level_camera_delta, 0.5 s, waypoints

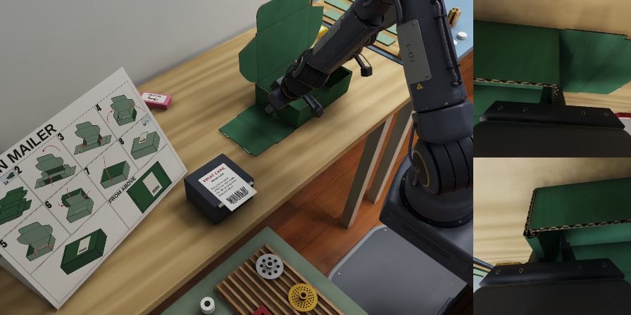R 262 780 1049, -33 88 34, -73 0 -69, 30. L 95 786 894, -36 85 38, -72 0 -69, 2. Base. Camera 808, 0 74 67, 100 0 0

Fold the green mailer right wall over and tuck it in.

R503501503500501499471 L497503497499500500498 B500500500
